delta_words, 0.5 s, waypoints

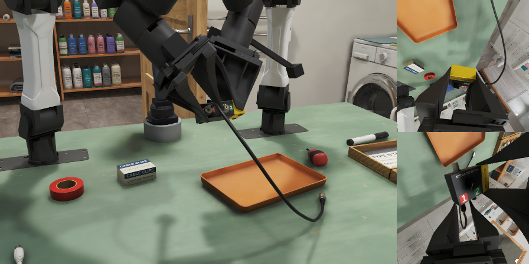R 21 188 594, 69 69 -22, 70 -56 44, 28. L 68 197 645, -33 78 -52, 19 -49 -85, 50. Camera 384, 0 35 94, 100 -1 0

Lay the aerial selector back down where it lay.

R close 28 L left 1 down 1 near 1 tipleft 1 close 10
